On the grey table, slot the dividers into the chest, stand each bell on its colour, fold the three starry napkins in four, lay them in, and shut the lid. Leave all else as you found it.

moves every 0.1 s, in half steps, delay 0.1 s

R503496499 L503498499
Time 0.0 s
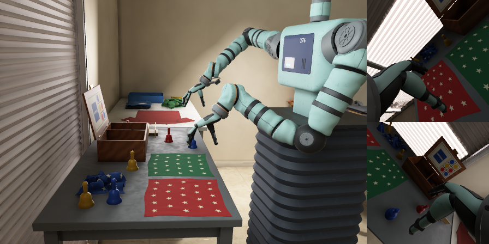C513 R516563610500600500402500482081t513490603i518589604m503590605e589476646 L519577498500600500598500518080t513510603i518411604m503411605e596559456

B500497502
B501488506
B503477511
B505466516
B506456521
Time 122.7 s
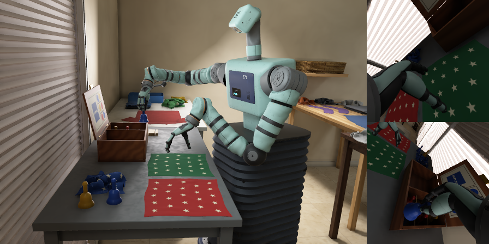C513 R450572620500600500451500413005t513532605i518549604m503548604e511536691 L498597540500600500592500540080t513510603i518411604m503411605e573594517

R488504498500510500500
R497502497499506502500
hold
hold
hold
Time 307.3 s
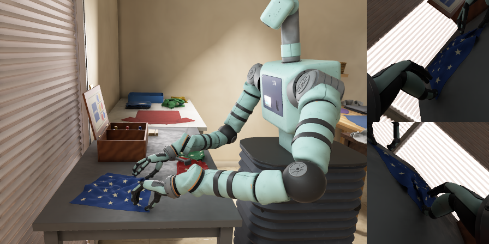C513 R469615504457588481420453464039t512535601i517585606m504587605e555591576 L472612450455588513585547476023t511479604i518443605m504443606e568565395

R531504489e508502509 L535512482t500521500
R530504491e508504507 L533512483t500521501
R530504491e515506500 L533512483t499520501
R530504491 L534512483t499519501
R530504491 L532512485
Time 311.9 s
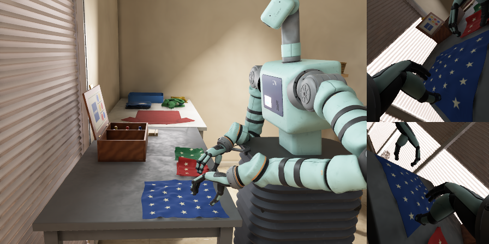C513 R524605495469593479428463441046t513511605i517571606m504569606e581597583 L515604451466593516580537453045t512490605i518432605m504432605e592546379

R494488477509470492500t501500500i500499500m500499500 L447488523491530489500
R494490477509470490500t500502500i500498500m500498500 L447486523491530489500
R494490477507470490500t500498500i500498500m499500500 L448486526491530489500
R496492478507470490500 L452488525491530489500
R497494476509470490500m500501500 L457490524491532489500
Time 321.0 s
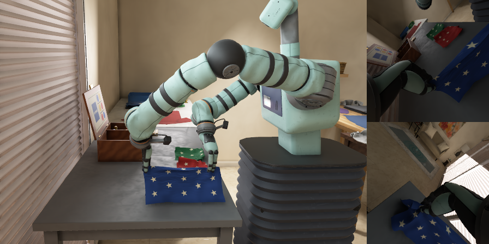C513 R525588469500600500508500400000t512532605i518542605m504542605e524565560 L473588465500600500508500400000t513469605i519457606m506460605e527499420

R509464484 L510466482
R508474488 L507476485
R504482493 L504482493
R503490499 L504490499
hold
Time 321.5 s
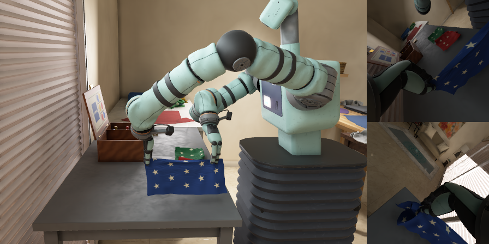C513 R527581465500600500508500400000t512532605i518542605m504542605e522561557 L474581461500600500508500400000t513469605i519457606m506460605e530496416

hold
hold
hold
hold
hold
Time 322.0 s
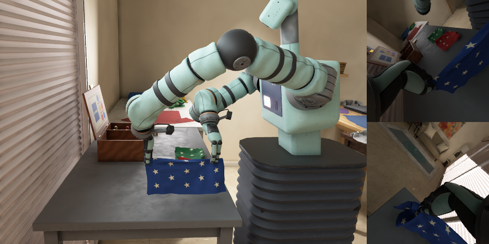C513 R527581465500600500508500400000t512532605i518542605m504542605e522561557 L474581461500600500508500400000t513469605i519457606m506460605e530496416

R503498505
hold
hold
hold
hold
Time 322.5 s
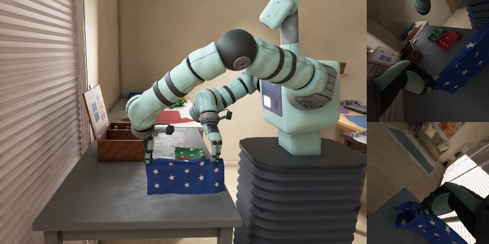C513 R527581465500600500508500400000t512532605i518542605m504542605e522561557 L474581461500600500508500400000t513469605i519457606m506460605e530496416

hold
hold
hold
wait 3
R501496509 L501496511
R501498517e490490520 L500496519
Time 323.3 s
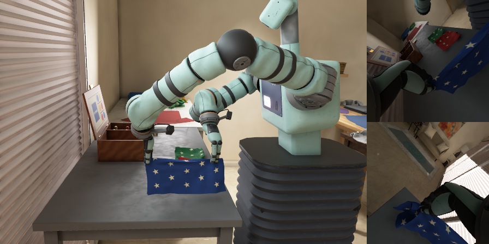C513 R527581465500600500508500400000t512532605i518542605m504542605e521561557 L474581461500600500508500400000t513469605i519457606m506460605e530496417

R499498529e484482533 L499498529
R499498537e490490539 L499498537
R498500539 L500498540
R500500540 L500498540
R500500540 L500500542
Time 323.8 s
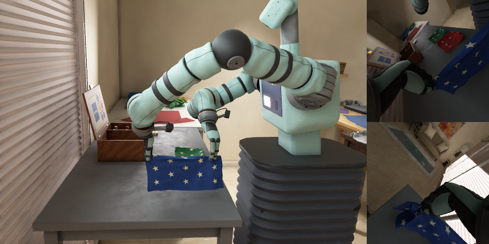C513 R526581474500600500508500400000t512532605i518542605m504542605e519559567 L474581470500600500508500400000t513469605i519457606m506460605e527496422

R498500541 L498500541
R498500541502500501500 L498500539
R499502535 L499502535502502501500
R500514519508500502500 L502512521506502502500
R502524501514500502500 L503522503512500502500
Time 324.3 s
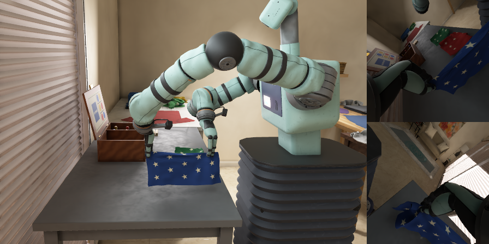C513 R525583484500600501508501400000t512532605i518542605m504542605e520559576 L473583480500600501507501400000t513469605i519457606m506460605e524498427

R504522480516500501500 L503522482516498503500
R504516466515500500500 L504516466516500503500
R506510462514500502500 L506512460515500500500
R506508462512502502500e498492445 L506510460513500500500
R505508464512500502500 L506508462512500502500
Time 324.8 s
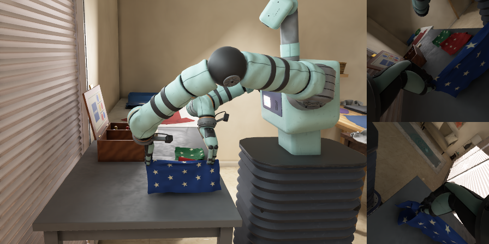C513 R526588477498599515508515401000t512532605i518542605m504542605e518556563 L473588473499599515507515401000t513469605i519457605m506460605e527507416

R505510464510500501500 L505510464512500502500
R505512464510500501500 L505512464510500501500
R507512464510500501500 L505512464510500501500
R506514466508500502500 L504516466510500501500
R504518468508500502500 L505518470508500500500
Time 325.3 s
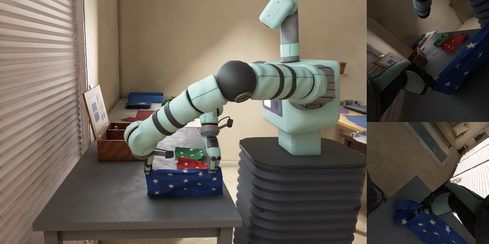C513 R526592468498597525507525404000t512532605i518542605m504542605e519553551 L474592464498597524507524403000t513469605i519457605m506460605e530513410

R504520472506500500500 L504520472506500500500
R504522474506500502500 L504522472506500500500
R504526474506500502500 L504526474506500502500
R504526474504500501500e515498465 L504526474506500502500
R504524474504500501500e511486466 L504524474506500500500
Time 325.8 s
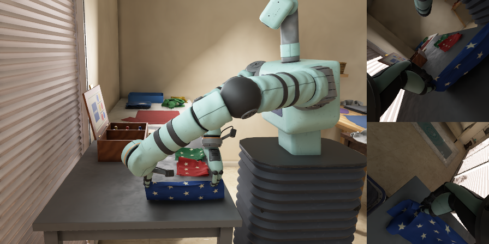C513 R527600459498594533507533406000t512532605i518542605m504542605e523553538 L475599455497595532507532406000t513469605i519457605m506460605e532524406

R506524475506500502500e509478463 L504524474506500500500
R506524475506500502500e512478462 L504524474504500501500
R503524476504500501500e516482461 L503524476504500501500
R503522478e514484467 L505522478
R503518482e513486473 L505520483
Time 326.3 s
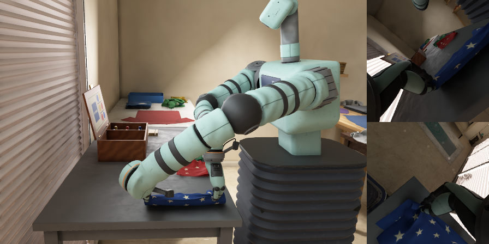C513 R528607452497593538507538408000t512532605i518542605m504542606e526548529 L475606448497593537507537407000t513469605i519457605m506460605e533531407

R504512489e510490480 L504514489
R502506492e509494486 L502506492
Re505498491
hold
hold
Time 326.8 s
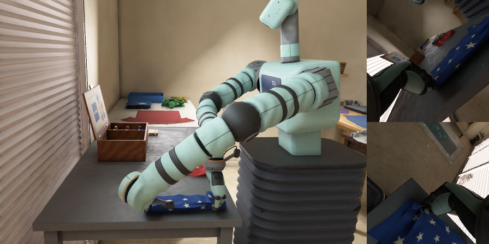C513 R528611448497593537507538408000t512532605i518542605m504542606e528545525 L475610444497593537507537407000t513469605i519457605m506460605e533535408

hold
hold
R502498501498502499500t502518493i499489495m499496497 L504496501498500499500t501482493i498511496m498505498
R502498501494502500500t501504497i500502499m499506499e495496503 L503498499496500501500t500495497i499498499m498494500
R503498499490500499500t501489500i499517501m499516500e491494510 L503498497491500501500t500510499i499483501m498481501
R503496497488500498500t501482500i498521500m500518500 L503496497487500500500t500516500i500480500m499477501
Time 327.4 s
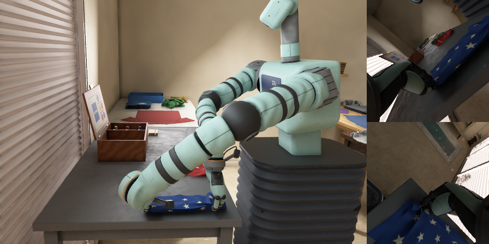C513 R528611448497594534507535406000t511533604i520543605m503545605e527545525 L475611444497594535507535406000t513468604i519456606m504457605e533534408

R503498497485500500500t501482501i499519500m500516501e490498512 L503496497486500498500t500517501i499482499m500482500
R503498497485500500500t500490500i499509499m500508500 L504496495486500498500t500510500i499491499m500492499
R503498497486500498500i499503500e492500512 L503498497485500500500t500504500i499497500
R503498497486500498500 L503498497485500500500t500501500
R501498496486500498500 L503496497488500498500
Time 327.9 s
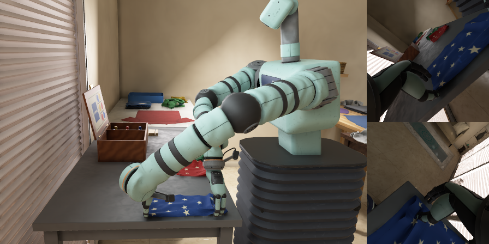C513 R528611445498598521507521402035t513515604i518563605m503563605e524544530 L476611442498598521507521402036t513485604i518437605m504437605e532529407

R501498498488500498500 L503496497490500499500
R502498501492500500500 L504498499492500500500
R504498501496500501500 L504496501494500500500
R502498501497500501500 L502496501
hold
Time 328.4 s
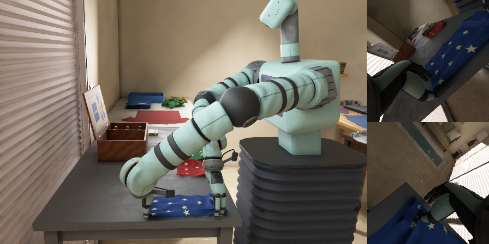C513 R528612445499599514507514401036t513515604i518563605m503563605e523546532 L476612440499599514507514401035t513485604i518437606m504437605e532526407

hold
hold
R501480504496506501500t500496500i500504500m500505500e489486507 L505480504498494499500t500504500i500496500m500496501
R500464508492512500500 L507462504496488499500
R494458519490516499500i500504500 L513456504495482496500i500496500
R489460528487522500500 L520460504497476495500
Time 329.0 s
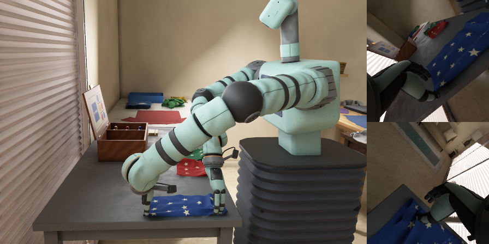C513 R528607445500600510501510401042t513512604i518566605m503567605e519542536 L476607441499599512514512402042t513488604i518434606m503433606e534519404

R487470529487526500500 L520472504499472496500
R487482529488530498500 L517484505501470496500
R484488533490530497500 L518488503504468495500
R482490536490530497500 L520488504506468495500
R484490537490532497500 L522488505503470497500
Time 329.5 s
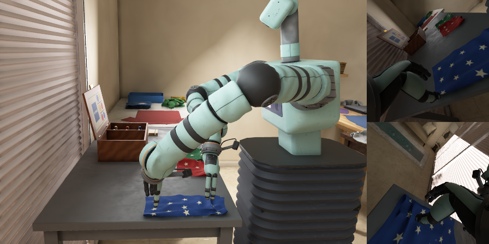C513 R523601452501600500477500403044t513511604i518568605m503568605e515543547 L481602441500599512539511408043t513489604i518432606m503433606e540512398

R484488537490532499500 L524488505503470497500
R484488533490530499500 L524490505504470495500
R483492528490530497500 L522490505504470495500
R482494526492532498500 L522492505503470497500
R483496522492532498500 L524494505503468497500
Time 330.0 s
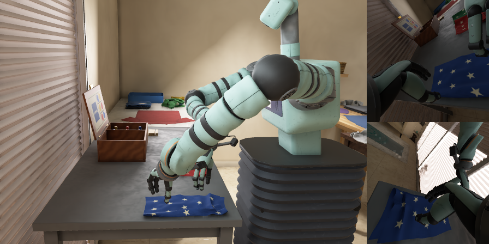C513 R518599461502599489449492414044t513511604i518568605m503568605e515549559 L486600442500599516564512424043t513489604i518432606m503433606e546508393

R481496519495530496500 L523494507504468495500
R478496516495530494500e505510506 L525494508504470495500
R477498514495532494500 L527496508504470495500
R476500511497532495500 L526498510502470494500
R476502509497532495500 L526498510502470494500
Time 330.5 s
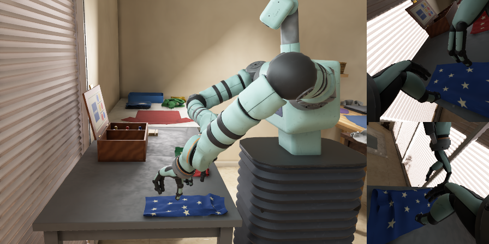C513 R512599465502599483425490434044t513511604i518568605m503568605e517554563 L493599444499598519585511448043t513489604i518432606m503433606e552508389

R477502507497532495500 L527500508504470495500
R477500506497532495500 L526500510504470495500
R477502506497532495500 L526502510504470493500
R479500506497528495500 L524502510504474495500
R483500507497524497500e505504491 L520500508501476496500
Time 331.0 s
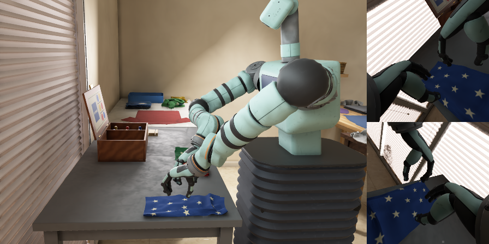C513 R505600467502598480408494460044t513511604i518568605m503568605e520559560 L500600446499598522597507475043t513489604i518432606m503433606e556511386

R488500505497518497500 L515500507501482496500
R493498502498512499500 L511498505501490498500
hold
R501496503500500500500
L501498503500500500500
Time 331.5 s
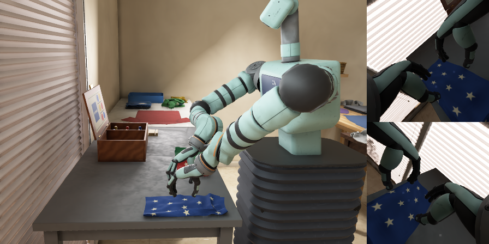C513 R502601467502597478403496474044t513511604i518568605m503568605e521560559 L503601447498597522599504489043t513489604i518432606m503433606e557513385

hold
R501498503
hold
hold
R501506503 L502504501
R501516503 L501516503
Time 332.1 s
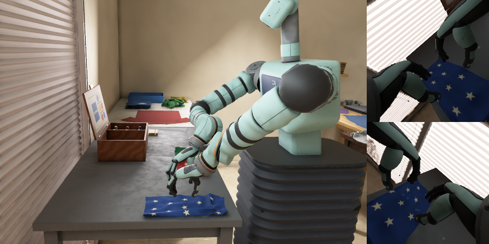C513 R502602468502597478403496474044t513511604i518568605m503568605e521560559 L503602447498597522599504489043t513489604i518432606m503433606e557513385

R504528501 L501528503
R504536501 L501534503
R501536503 L501536503
R501532503 L501532503
R503524503 L503522503
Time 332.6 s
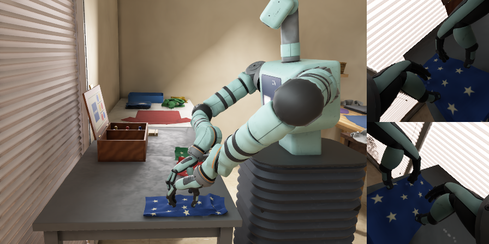C513 R502610468502597478403496474044t513511604i518568605m503568605e523564559 L503610447498597523599504489043t513489604i518432606m503433606e555520386

R503514503 L501512503
R502504501e497498497 L501504503
Re495494496
R501496503
hold
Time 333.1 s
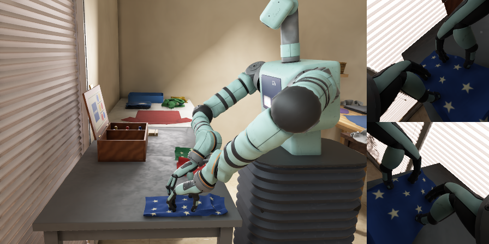C513 R502614468502597478403496474044t513511604i518568605m503568605e524564559 L503613447498597522599504489043t513489604i518432606m503433606e555523386

hold
R502498501 L501498503
R502500501 L501500503
R502500501 L501500503
R502502501 L501500503
L501502503
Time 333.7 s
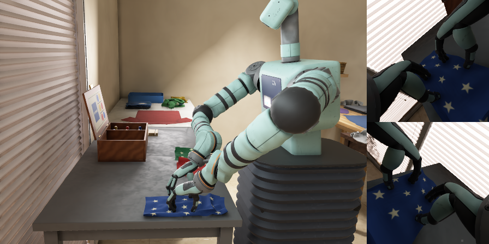C513 R502614467502597478404496474044t512511604i518568605m503568605e524565558 L503614448498597522599504489043t513489604i518432606m503433606e554524387

R502504501 L501502503
L501502503m500499500
R501502503
hold
hold
Rt501499501m501499501 Lm500499500
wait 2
Rt501500500m500499500 Li500501500
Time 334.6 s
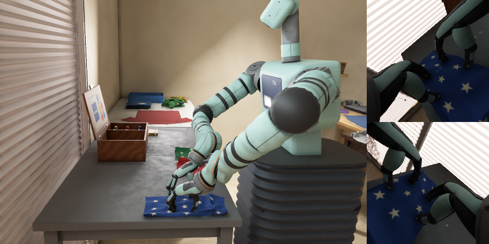C513 R502614468502597478404496474044t513512605i518568605m504567606e524565558 L503614448498597522599504489044t513489604i518432606m503432605e554524387

Rt500505500i500495500m499494500 Lt500495500i500505500m500505500
hold
Ri500495500 Li500505500
Rt500505500i500495500m500495500 Lt500495500i500506500m500505500
Rt500505500i500494500m500495500 Li500506500
Rt500505500i500494500m500495500 Lt500496500i500506500m500504500
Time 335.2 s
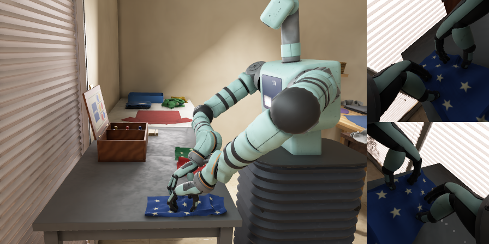C513 R502614467502597477404496474033t513516605i518561606m503561605e524565558 L503614448498597522599504489033t513485604i518440606m504438605e554524387

Rt499506500i500494500m500495500 Lt500496500i500506500m500504500
Rt499506499i500494500m500495500 Lt499496500i500506500m500504500
Rt499507499i500494500m500495500 Lt499496500i500506499m500504500
Rt499506499i500493499m500495500 Lt499495500i500506500m500504501
Ri500493499m500496500 Li500506500m500504501
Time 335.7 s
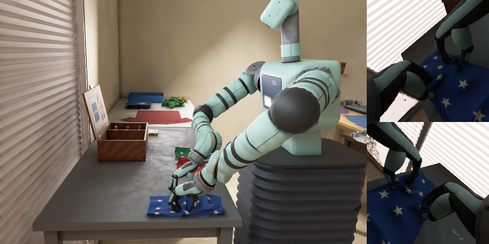C513 R502614467502597477404496474020t513522605i518553606m504555605e524565558 L503614448498597522599504489023t513482605i518448605m504443605e554524387

Rt500504500i500494499m500496500 Lt499495500i500505500m500504500
R501504503t500504500i500495500m500496500 Lt500495500i500506500m500505500
Rt500504500i500495500 Lt500495500i500506499m500505500
Rt500505500i500495500m500497501 Lt500494500i500507499
Rt500505500i500494499m500497501 Lt500494500i500506498m499504500
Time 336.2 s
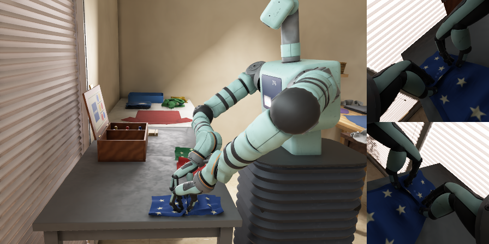C513 R502614467502597477404496474007t513527604i518546606m504548604e524565558 L503614448498597522599505489010t513476605i518456606m504449605e554524387

Rt500505500i500494499m500497501 Lt499494500m499504501
R501504503t500506499i500494498m500501500 Lt499493499m500504500
Rt500508499 L503504499t500497499i500501500m500505500
Rt500507498m500499500 Lt500490497i499504498m500502499
R501502503t501514495i498492496m500496499 Lt501483495i499509496m500504498
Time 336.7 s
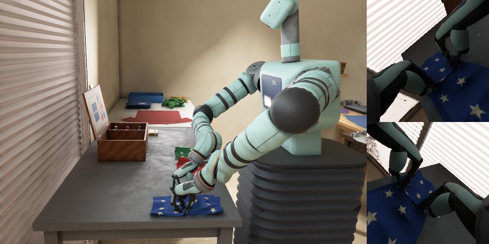C513 R502614467502597477404496474002t513530605i519541605m504547604e524565558 L503614448498597522599505489003t513473605i518460605m503454605e554524387

Rt502521492i497487494m500493498 Lt502477491i498514493m500505497
Rt502523491i498486494m500493498 L503502499
R501504504m500495498
Rm500495498 L502502501
hold
